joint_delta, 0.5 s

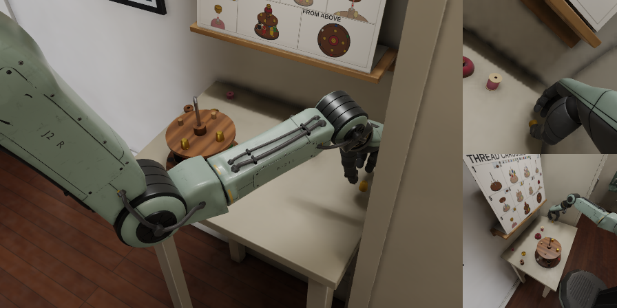R joints 14 13 82 11 -60 -24, 660 -93 58, 0 -6 -100, 99 12 -1, 27, tips 19 33 149, 31 79 150, 8 79 150, -13 48 79. Torso joints 787. Camera 41 -454 800, 44 56 -70, 73 -67 -8

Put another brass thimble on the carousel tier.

R508513475507513482500t500501500i500500500m500500500r500500500
